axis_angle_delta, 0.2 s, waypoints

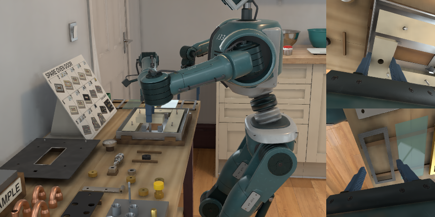R 244 -376 48, 1 0 -100, 100 -8 1, 78. L 376 72 91, 1 0 -100, -8 -100 0, 44. Base. Camera 213 1561 558, 7 -96 -28, -100 -7 -2

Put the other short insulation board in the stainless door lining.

right rotation: 0.99 0.05 -0.10 0.1
left position: 0.0 0.0 -0.6; rotation: 0.38 -0.79 0.48 0.1; gripper: 3.5
base: 0.0 0.0 0.0
